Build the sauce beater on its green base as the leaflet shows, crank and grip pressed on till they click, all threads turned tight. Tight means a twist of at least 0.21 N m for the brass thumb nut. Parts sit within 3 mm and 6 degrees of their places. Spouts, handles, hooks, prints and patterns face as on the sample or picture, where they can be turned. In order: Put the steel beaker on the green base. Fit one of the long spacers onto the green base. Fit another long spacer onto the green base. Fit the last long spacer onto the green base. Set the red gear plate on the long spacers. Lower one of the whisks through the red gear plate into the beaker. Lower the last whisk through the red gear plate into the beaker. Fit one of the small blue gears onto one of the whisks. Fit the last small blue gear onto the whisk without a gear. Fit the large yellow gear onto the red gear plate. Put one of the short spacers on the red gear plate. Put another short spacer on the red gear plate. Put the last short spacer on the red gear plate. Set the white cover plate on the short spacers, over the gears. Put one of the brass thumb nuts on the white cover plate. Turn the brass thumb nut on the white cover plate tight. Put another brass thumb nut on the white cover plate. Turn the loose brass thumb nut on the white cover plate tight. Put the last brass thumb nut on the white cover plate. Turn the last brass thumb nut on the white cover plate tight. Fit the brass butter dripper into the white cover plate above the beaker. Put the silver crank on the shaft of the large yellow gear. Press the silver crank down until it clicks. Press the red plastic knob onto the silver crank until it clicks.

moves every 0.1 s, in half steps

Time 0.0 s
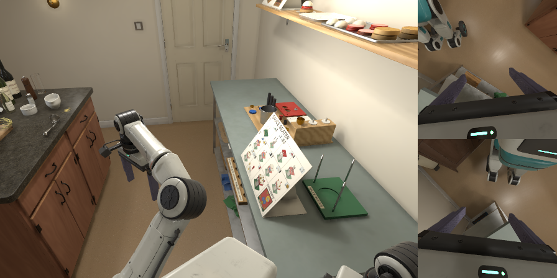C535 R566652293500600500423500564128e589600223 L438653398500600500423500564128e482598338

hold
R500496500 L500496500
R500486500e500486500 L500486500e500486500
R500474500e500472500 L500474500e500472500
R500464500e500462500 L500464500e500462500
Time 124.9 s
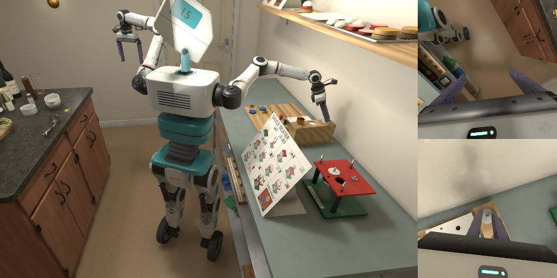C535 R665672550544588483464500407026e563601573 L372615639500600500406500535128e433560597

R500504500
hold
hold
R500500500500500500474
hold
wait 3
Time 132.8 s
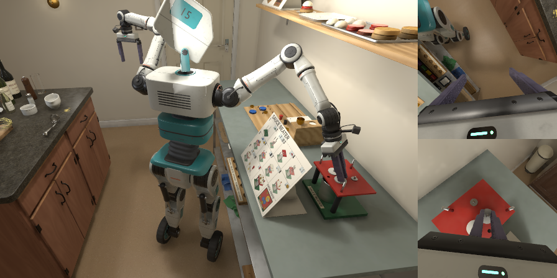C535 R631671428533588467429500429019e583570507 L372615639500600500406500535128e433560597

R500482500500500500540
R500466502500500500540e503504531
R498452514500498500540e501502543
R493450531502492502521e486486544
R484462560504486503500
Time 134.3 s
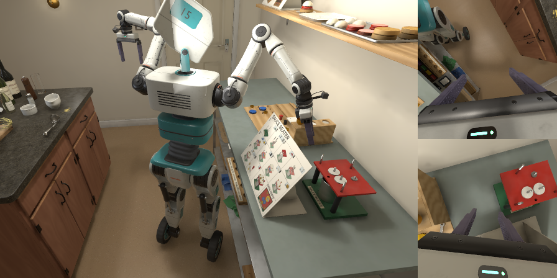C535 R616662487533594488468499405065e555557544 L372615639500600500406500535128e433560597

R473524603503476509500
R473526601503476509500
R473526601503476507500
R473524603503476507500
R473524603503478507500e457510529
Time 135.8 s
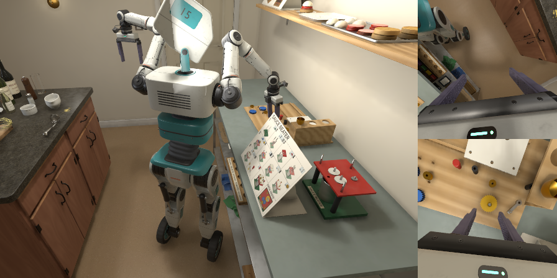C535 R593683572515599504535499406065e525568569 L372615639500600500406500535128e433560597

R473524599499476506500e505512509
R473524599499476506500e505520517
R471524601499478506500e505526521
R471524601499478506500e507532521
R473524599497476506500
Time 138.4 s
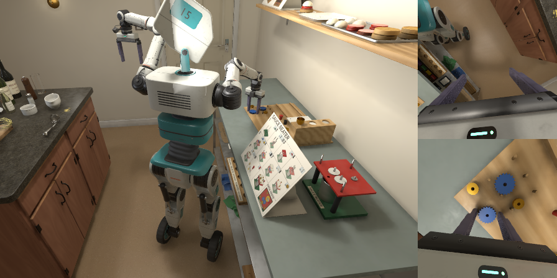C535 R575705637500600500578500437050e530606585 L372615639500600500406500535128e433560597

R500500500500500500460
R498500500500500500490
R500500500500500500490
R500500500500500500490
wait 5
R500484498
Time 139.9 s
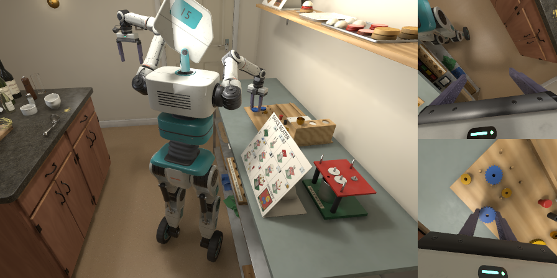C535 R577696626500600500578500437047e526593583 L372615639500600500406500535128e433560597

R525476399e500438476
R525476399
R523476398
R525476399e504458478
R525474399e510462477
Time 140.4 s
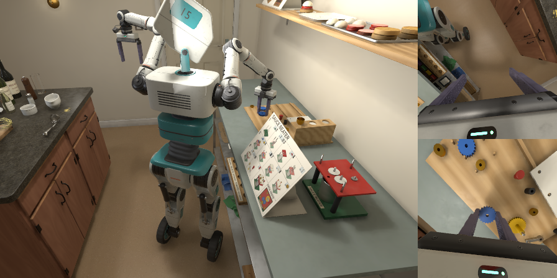C535 R584689598500600501578500437047e527578576 L372614639500600500406500535128e433560597

R525474399
R525476399
R525476399
R525474399
R525474399
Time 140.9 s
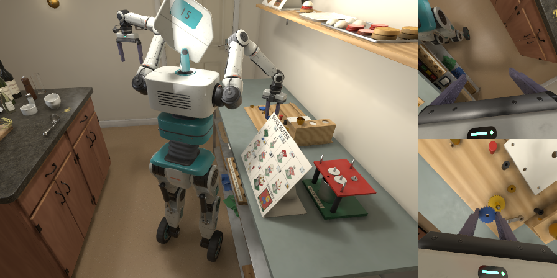C535 R591682570500600501578500437047e533566566 L372615639500600500406500535128e433560597

R525476399
R525476399
R525474399
R525474399
R525476399
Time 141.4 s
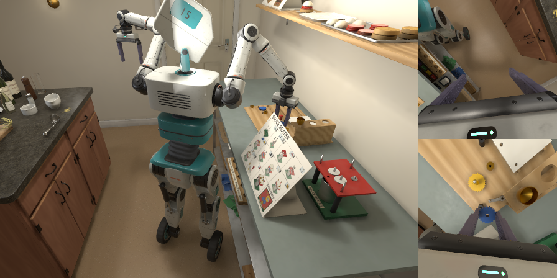C535 R598675541500600501578500437047e543557553 L372615639500600500406500535128e433560597

R527476399
R525476399
R525474399
R525474399
R527474401
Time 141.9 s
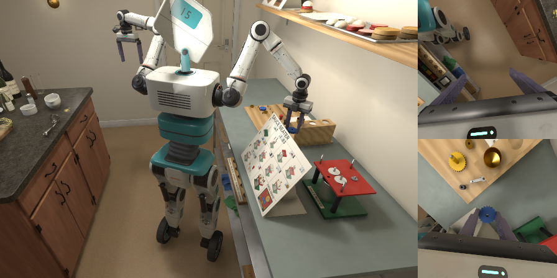C535 R605668513500600501578500437047e553552538 L372615639500600500406500535128e433560597

R527476399
R525476399e534502455
R523476398e539514472
R525474401e544522479
R527474401e547524473
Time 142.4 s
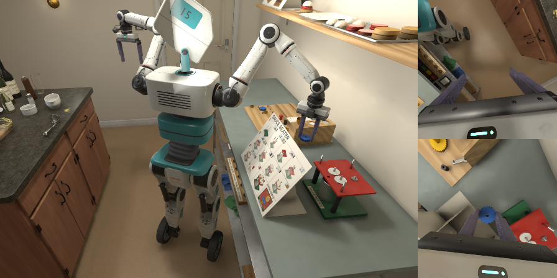C535 R611662488500600501578500437047e563554527 L372615639500600500406500535128e433560597

R525476399e550528468
R525480399e555534465
R525486397e554540456
R525496397e555546448
R525506399e556554442
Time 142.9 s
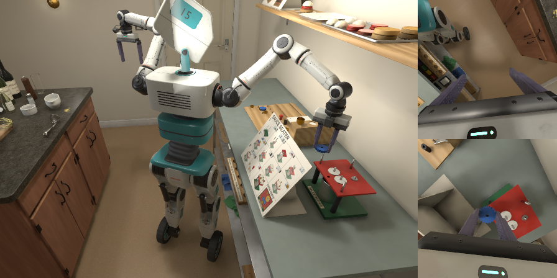C535 R619656456500600500578500437047e578564515 L372615639500600500406500535128e433560597

R524522405e558566445
R522536415e550570445
R516534438e535558459
R510524463e522540477
R505510483e512520490
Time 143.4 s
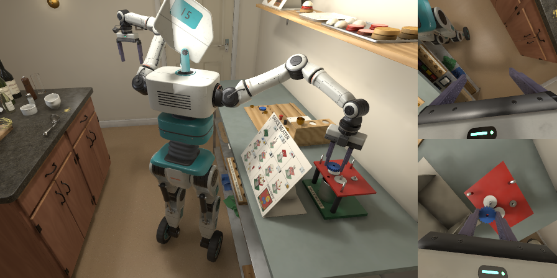C535 R624663437500600500578500437047e590580502 L372614639500600500406500535128e433560597

R501504492
hold
hold
hold
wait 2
R507502509
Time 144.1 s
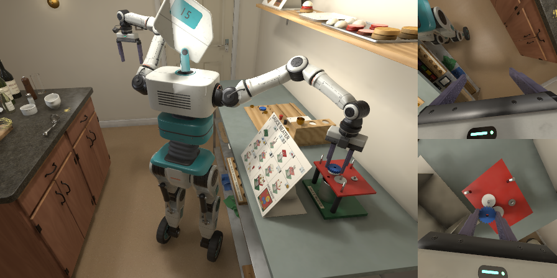C535 R624664436500600500578500437047e590581501 L372615639500600500406500535128e433560597

R513504518
R520504526
R523506530
R517512521
R507514509
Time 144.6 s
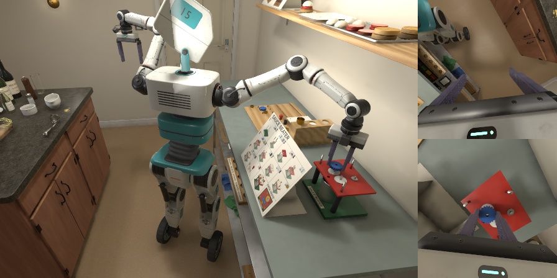C535 R629666442500600500578500437047e591581505 L372615639500600500406500535128e433560597

R502512502
R500510500
R500506500
hold
hold
R500508500
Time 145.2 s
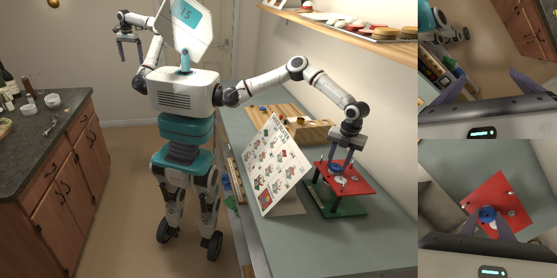C535 R629668442500600500578500437047e591582505 L372615639500600500406500535128e433560597

R500516500
R500518500
R500516500
R500510500
hold
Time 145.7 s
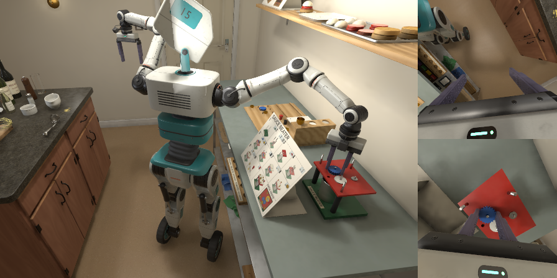C535 R629672442500600500578500437047e592583504 L372615639500600500406500535128e433560597

hold
R500500500500500500516
hold
hold
hold
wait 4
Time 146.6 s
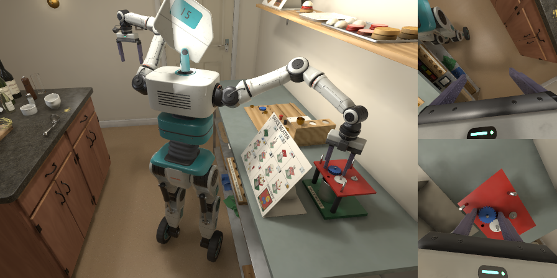C535 R629672442500600500578500437063e592583504 L372615639500600500406500535128e433560597

R500484500
R500464502500500500503
R498440514
R495428528502498500500
R492446549502496498500
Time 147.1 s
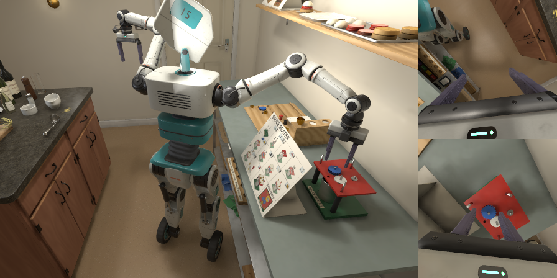C535 R629662444500600500578500437066e589578508 L372615639500600500406500535128e433560597

R488474571502494498500
R485492589504492499500
R485500601505490497500
R484504605505490497500
R482504607504492499500
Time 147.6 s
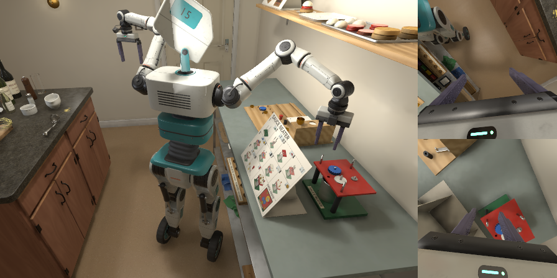C535 R625657470504600503583499444066e581570527 L372615639500600500406500535128e434560597

R482506607506492499500
R484506605506490499500
R485504603506490499500e457496564
R483504605506492499500
R482504607507492497500
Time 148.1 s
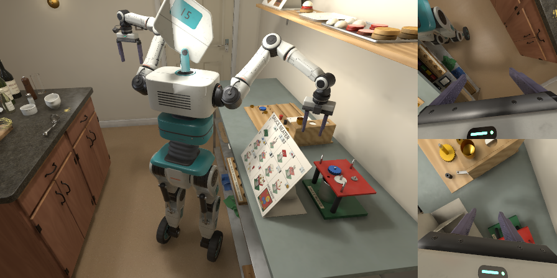C535 R620659499505600508587500451066e568567546 L372615639500600500406500535128e433560597

R484504605505490497500
R484504605506490499500
R483504605506492499500
R483504605506492499500
R483504605506490499500
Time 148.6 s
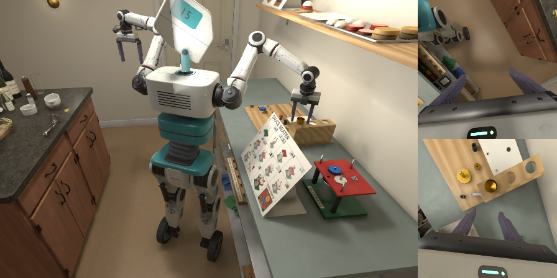C535 R615660528506599513591500459066e553568560 L372615639500600500406500535128e433560597

R482504607506490499500
R482508607506490499500
R484512605506490499500
R485516603507492497500
R483522601505492497500
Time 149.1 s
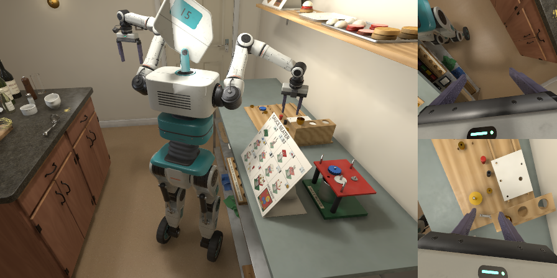C535 R610663558507598518594500467066e539572570 L372615639500600500406500535128e433560597

R483528601504492499500
R484532599506492499500
R485536599506490499500
R484538599506490499500
R484538599506492499500
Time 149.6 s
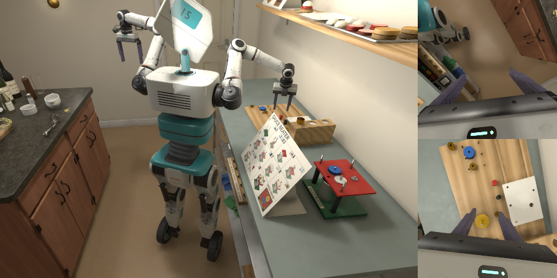C535 R606673586506597522597500475066e532581577 L372615639500600500406500535128e433560597

R484536597506492499500e489526514
R484536597506492499500e494526513
R486536597506492499500
R485538599506492499500
R484538599507490497500
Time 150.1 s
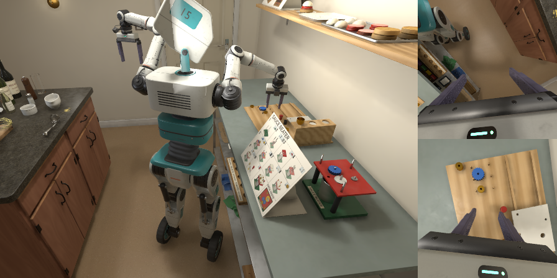C535 R602682610504596527598501482066e530590581 L372615639500600500406500535128e433560597

R484536599507490497500
R484536597506492499500
R484538597506492499500
R486536595506492499500
R487534589506492499500
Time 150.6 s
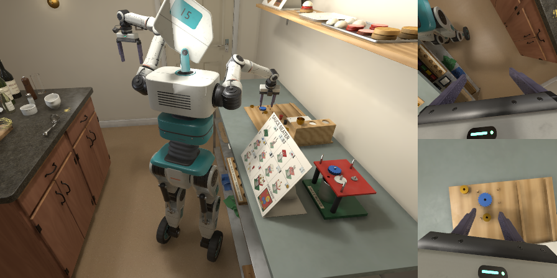C535 R596694640503595532600500491066e533603585 L372615639500600500406500535128e433560597

R491524565
R495516542502496498500
R501506520502498498500
hold
hold
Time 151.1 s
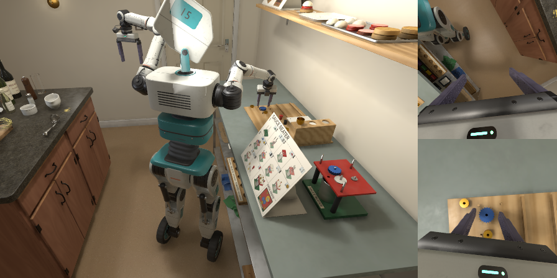C535 R595698651502594534600500494066e537610585 L372615639500600500406500535128e433560597

hold
R500512500
R498524500
R500530500
R500528500
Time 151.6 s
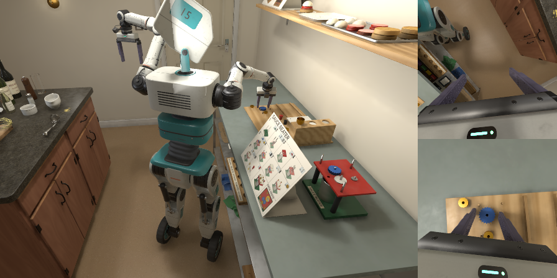C535 R595702651502594534600500494066e537612585 L372615639500600500406500535128e433560597

R500516500
hold
hold
R500500498500500500460
R500500500500500500460
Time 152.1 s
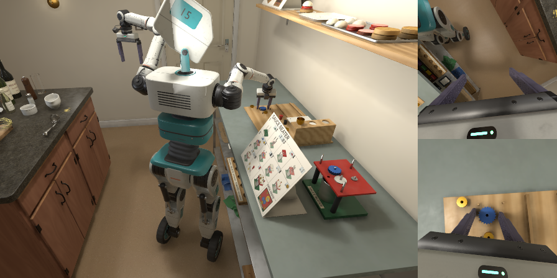C535 R595704651502594534600500494066e538613585 L372615639500600500406500535128e433560597

R500500500500500500460
hold
R500500500500500500460
R500500500500500500490
R500500500500500500490
R500500500500500500490
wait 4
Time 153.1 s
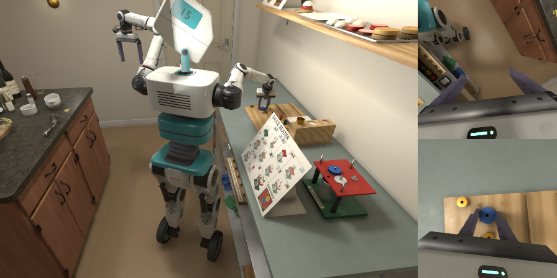C535 R595704651502594534600500494047e538613585 L372615639500600500406500535128e433560597

R500484498
R501468492500502500500
R505458470500510500500
R507456444500520500500
R513456421500528500500e460438495
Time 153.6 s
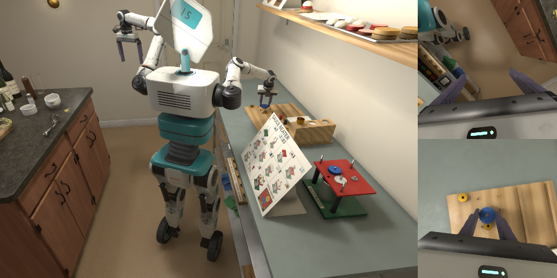C535 R596695642506594534599500484047e532605585 L372615639500600500406500535128e433560597

R515462407500532502500e465438490
R516464401498532502500e479428482
R519464400498534500500e492420474
R517464399498534500500e497422469
R515466399498534502500e497434469
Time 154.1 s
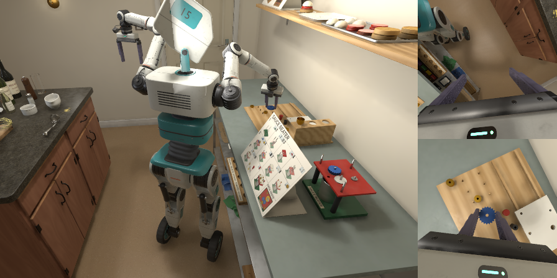C535 R601684615517594531588500453047e527585579 L372615639500600500406500535128e433560597

R517464399498534502500e501438468
R519464398498534502500e502442466
R517466397500534500500e497454469
R517466399500534500500e490466476
R517464399498534500500e497462471
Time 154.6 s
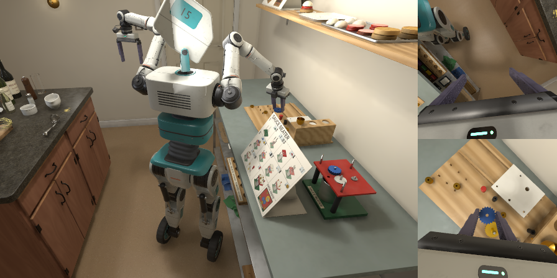C535 R605674586525594524568500427047e526570571 L372615639500600500406500535128e433560597

R517464399498534502500e504456464
R517464399498534502500e503466468
R517464399498534500500
R517466397498534500500
R517468397500534500500
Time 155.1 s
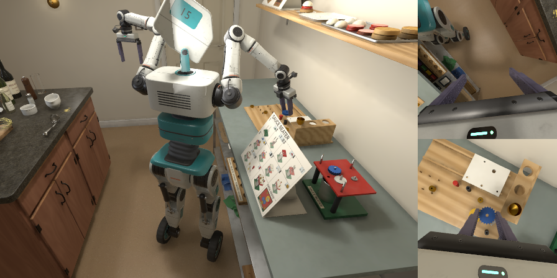C535 R610664558531594514541500409047e527561562 L372615639500600500406500535128e433560597

R516474395500536500500
R516478395498536500500
R516482395498536500500
R516488393498536500500
R516490391498536500500
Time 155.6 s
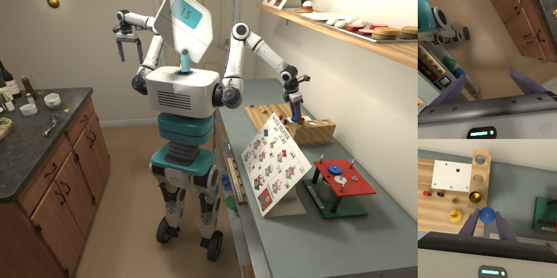C535 R614659528534594503508501400047e533558558 L372615639500600500406500535128e433560597

R516492391498536500500
R516494393498536500500e551496476
R516494393498536500500
R516492391498536500500
R514492391498536500500
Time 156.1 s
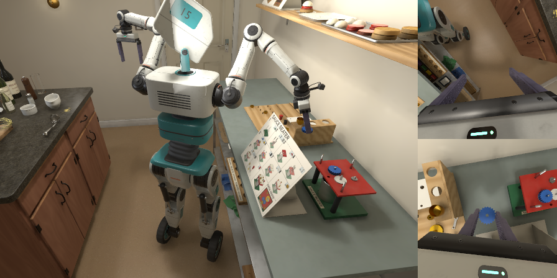C535 R618657498533594491473500404047e548557551 L372615639500600500406500535128e433560597

R514492393500536500500
R514492393500536500500
R514492393498536500500
R514494393498536500500
R514494393498536500500
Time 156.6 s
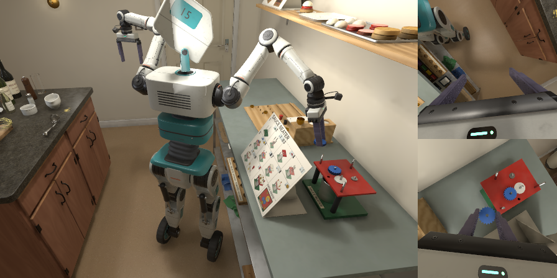C535 R622655468527594481442500419047e565561541 L372615639500600500406500535128e433560597

R512496394498536500500
R510498402498534500500
R510506415498530498500
R509522422498526498500
R508536428498524500500
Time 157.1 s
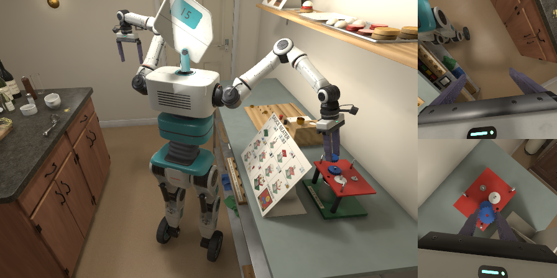C535 R625658443521594473421500439047e580569527 L372615639500600500406500535128e433560597

R507534446498518500500
R506524466500510500500
R503510484500506498500
R499504494
R500500498
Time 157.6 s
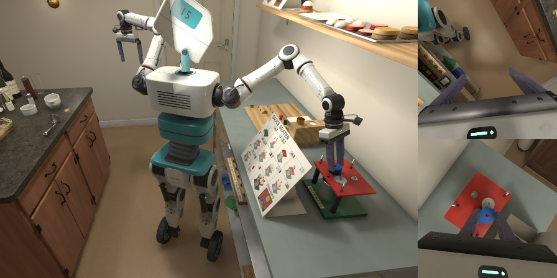C535 R625663436519594471416501446047e586574521 L372615639500600500406500535128e433560597

hold
R500500500
hold
R500500498
R506502491500504500500
R511504482500510502500
